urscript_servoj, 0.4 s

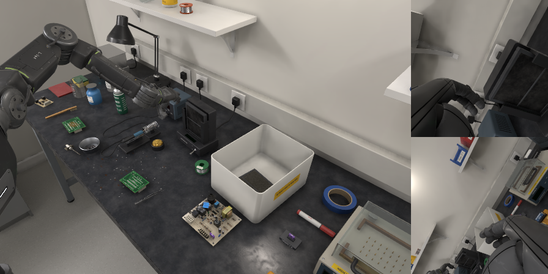R joints 14 43 -3 110 -61 64 -129, 449 -161 413, -35 93 14, 88 37 -31, 81, tips 13 -10 103, 18 89 104, 3 90 105, -11 90 102, -24 88 86. L joints 1 98 -35 104 23 -65 86, 392 637 235, -12 48 -87, -70 -66 -27, 50, tips 13 -8 104, 20 -70 105, 5 -71 105, -8 -34 55, -18 -33 50. Torso joints 928. Camera 550 -329 858, -2 78 -63, 100 1 -1
servoj([0.2493, 0.7497, -0.0451, 1.9153, -1.0640, 1.1219, -2.2505]) # right
rq_move(0) # right
set_thumb([0.013, -0.010, 0.103]) # right
set_index([0.018, 0.089, 0.104]) # right
set_middle([0.003, 0.090, 0.105]) # right
set_ring([-0.011, 0.090, 0.102]) # right
set_little([-0.024, 0.088, 0.086]) # right
servoj([0.0195, 1.7061, -0.6042, 1.8219, 0.3932, -1.1282, 1.5096]) # left
rq_move(96) # left
set_thumb([0.013, -0.008, 0.104]) # left
set_index([0.020, -0.070, 0.105]) # left
set_middle([0.005, -0.071, 0.105]) # left
set_ring([-0.008, -0.034, 0.055]) # left
set_little([-0.018, -0.033, 0.050]) # left
set_torso([0.928])

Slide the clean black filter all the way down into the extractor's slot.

servoj([0.0195, 1.7128, -0.6080, 1.8281, 0.4005, -1.1284, 1.5131]) # left
set_index([0.020, -0.071, 0.105]) # left
set_ring([-0.009, -0.034, 0.055]) # left
